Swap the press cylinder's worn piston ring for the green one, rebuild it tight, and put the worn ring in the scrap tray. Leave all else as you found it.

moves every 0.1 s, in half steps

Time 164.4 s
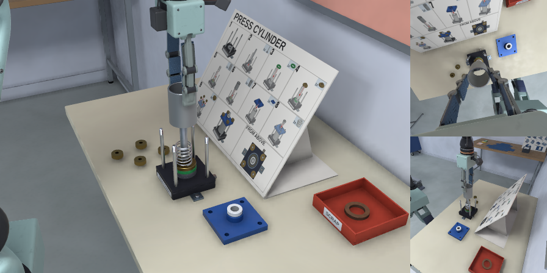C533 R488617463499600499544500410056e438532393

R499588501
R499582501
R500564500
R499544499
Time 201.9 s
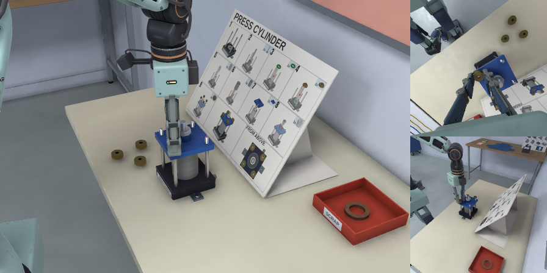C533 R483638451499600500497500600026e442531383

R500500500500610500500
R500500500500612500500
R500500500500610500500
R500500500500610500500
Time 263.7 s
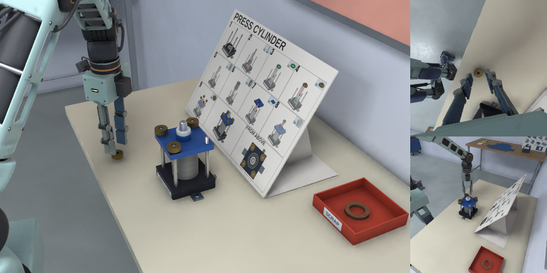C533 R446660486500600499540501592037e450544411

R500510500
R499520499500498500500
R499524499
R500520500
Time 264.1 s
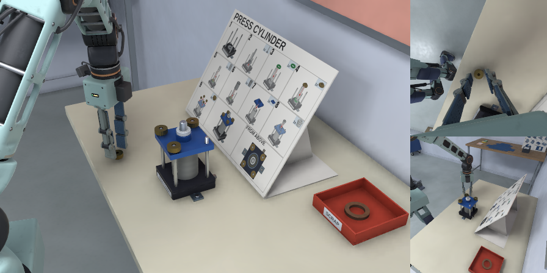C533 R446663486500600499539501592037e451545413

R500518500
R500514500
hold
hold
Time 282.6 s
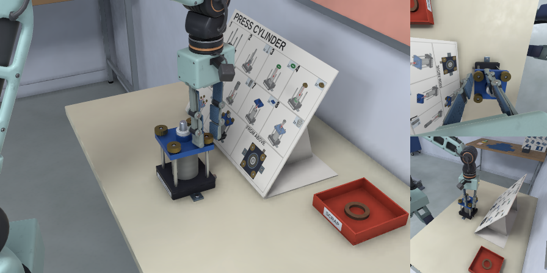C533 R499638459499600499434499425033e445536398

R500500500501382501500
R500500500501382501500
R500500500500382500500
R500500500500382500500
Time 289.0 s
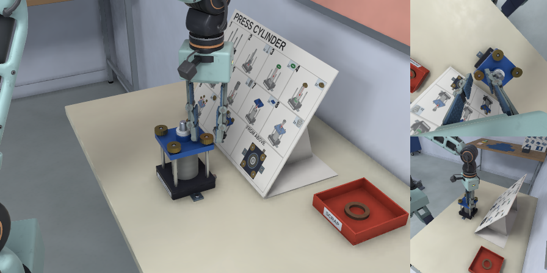C533 R500636459499600499401499513037e441536401

R494436497500456500500
R484436493500448500500
R470456485500446500500
R452484478500444500500
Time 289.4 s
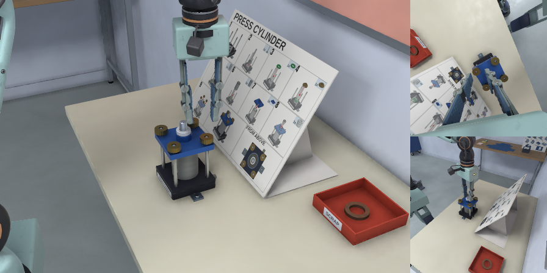C533 R496624457499600499403499477037e438533395

R434514470500446500500
R439536471499446501500
R460544481499446501500
R480546492500448503500
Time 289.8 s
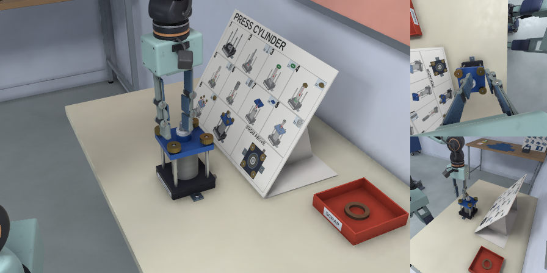C533 R484630451499600499421499439037e432530388

R493544496501450501500
R499536499500460500500
R500526500500480500500
R500516500
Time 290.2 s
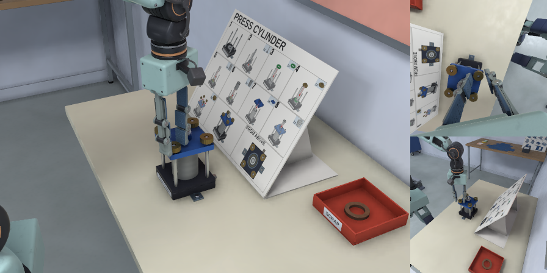C533 R483637451499600499441499419037e433530389

hold
hold
hold
R500500500500500500463
hold
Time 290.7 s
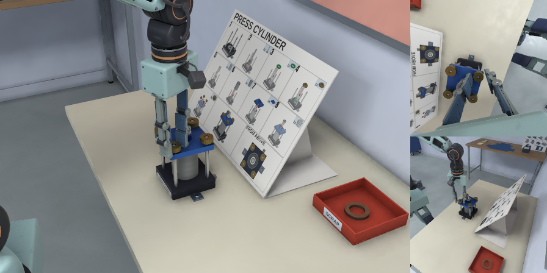C533 R483638451499600499441499419034e434530389

hold
hold
hold
hold
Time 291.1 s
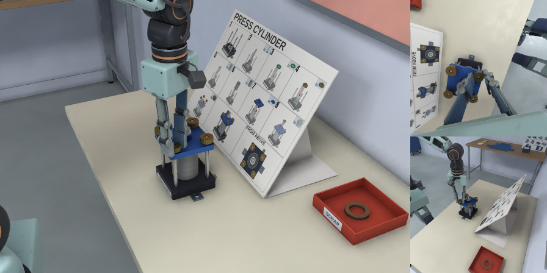C533 R483638451499600500441499419027e434530389

R499500499500528500500
R499500499500574500500
R499500499500606500500
R499500499499620501500
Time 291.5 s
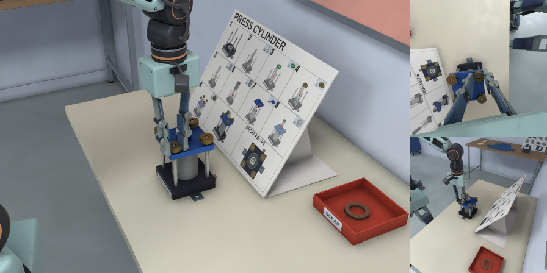C533 R483638451499600500417499445026e433530390

R500498500499594501500
R500498500500546500500
hold
R501498501500504500500
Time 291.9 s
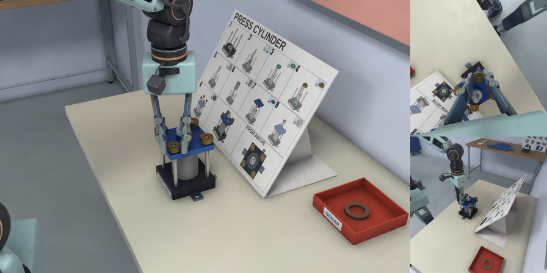C533 R483639451499600499400499495026e432530390

hold
hold
R500496500500500500511
hold
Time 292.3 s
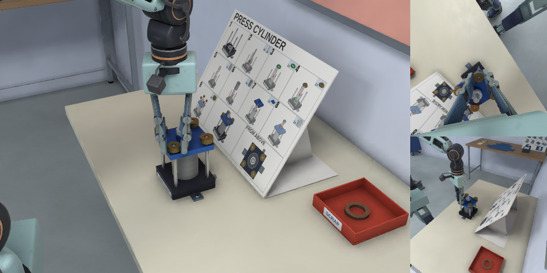C533 R483639451499600499400499495026e433530390

hold
R500500500
R500494500
R500476500
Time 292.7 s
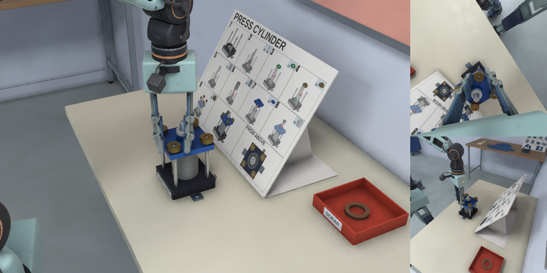C533 R483638451499600499400499495037e432530390

R499460499500496500500
R497452497500484500500
R494448494500470500500
R487450488500454500500
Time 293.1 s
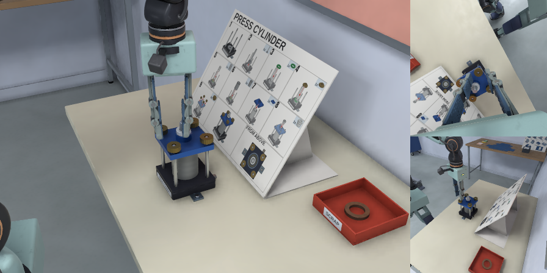C533 R483627450499600499401499483037e430529386

R480454483500444500540
R474458478500442500540
R471462475499442501540
R468466472499442501537
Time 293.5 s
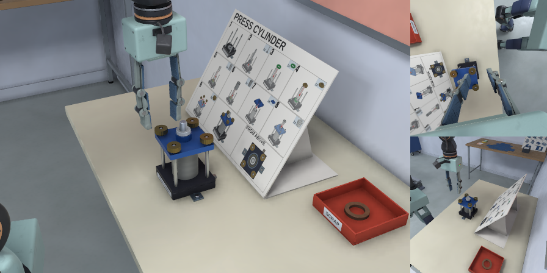C533 R478618446499600499418499443055e424527379

R467468471500442500500
R465470470500442500500
R467474474499452501500
R471482478499468501500
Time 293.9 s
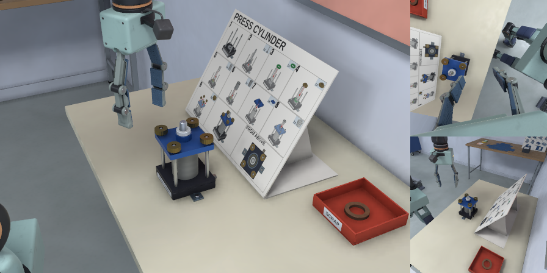C533 R470611439500600499448499415080e418526370

R481488485499484501500
R491494492
hold
hold
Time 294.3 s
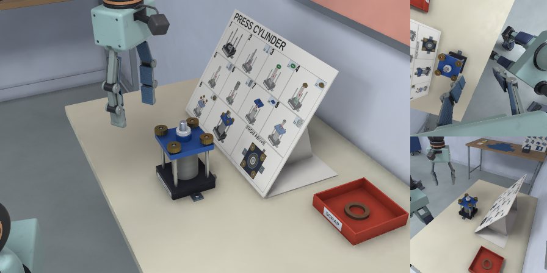C533 R468610437499600499454499411080e416526368

hold
hold
hold
hold
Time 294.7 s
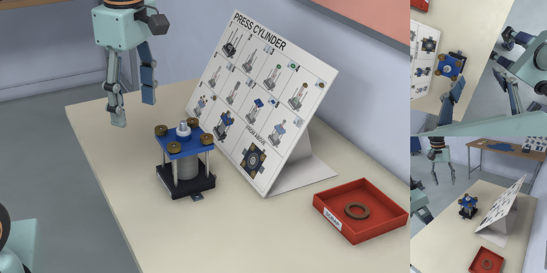C533 R468610437499600499454499411080e416526368

hold
hold
hold
hold
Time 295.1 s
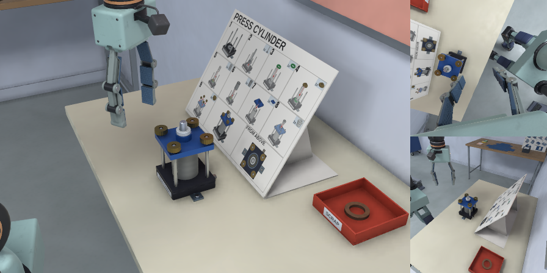C533 R468610437499600499454498411080e416526368

done
